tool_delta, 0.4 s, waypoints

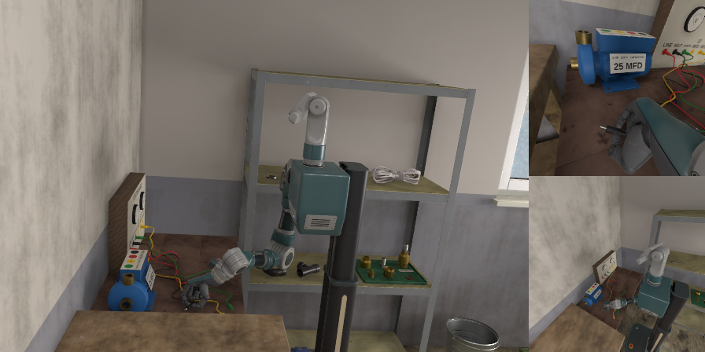R -181 831 1407, -22 89 -41, -86 2 52, 2, tips 17 34 106, 19 57 107, 7 45 63, -10 43 56, -22 42 51. Base. Camera 851, 2 24 97, 100 -8 0

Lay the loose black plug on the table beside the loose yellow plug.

R483455502520499463498t501504498i501495498m500500500r500500500l501500501 B500500500
